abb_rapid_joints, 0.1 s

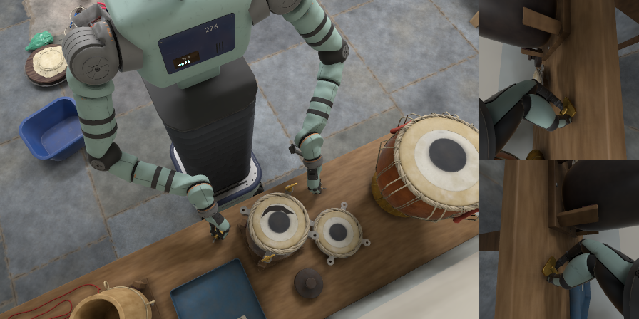R joints 18 26 -52 88 1 -62 42, 434 -149 733, 28 -41 -87, 83 56 0, 5, tips 12 27 105, 13 51 106, 6 37 56. L joints 17 40 -53 91 4 -50 41, 440 242 733, 29 40 -87, -81 58 0, 6, tips 13 -26 104, 13 -51 106, 6 -37 56. Torso joints 327. Base. Camera 613 -148 1851, -33 15 -93, 44 90 0
T_ROB_R: MoveAbsJ [17.7,25.8,-51.9,88.4,1.3,-61.6,42.0], vmax, fine, tool0;
T_ROB_R: g_MoveTo 4.7;
T_ROB_R: Set_thumb [12.5,26.8,104.7];
T_ROB_R: Set_index [13.3,51.1,105.6];
T_ROB_R: Set_middle [5.5,37.0,56.3];
T_ROB_L: MoveAbsJ [17.4,40.1,-52.7,90.6,4.1,-49.8,40.9], vmax, fine, tool0;
T_ROB_L: g_MoveTo 6.0;
T_ROB_L: Set_thumb [12.8,-25.5,104.4];
T_ROB_L: Set_index [13.2,-51.0,105.5];
T_ROB_L: Set_middle [5.6,-37.2,56.2];
Set_torso [327.0];
Set_base [0.0,0.0,0.0];

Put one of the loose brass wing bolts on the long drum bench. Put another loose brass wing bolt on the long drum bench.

T_ROB_R: MoveAbsJ [17.7,25.7,-52.0,88.3,1.3,-61.5,42.0], vmax, fine, tool0;
T_ROB_R: g_MoveTo 19.9;
T_ROB_R: Set_thumb [12.5,15.3,104.2];
T_ROB_R: Set_index [12.3,64.7,105.1];
T_ROB_R: Set_middle [5.5,37.5,58.7];
T_ROB_L: g_MoveTo 20.3;
T_ROB_L: Set_thumb [12.8,-14.5,104.4];
T_ROB_L: Set_index [12.7,-63.1,105.5];
T_ROB_L: Set_middle [5.5,-37.2,58.2];
Set_base [0.1,0.0,0.0];
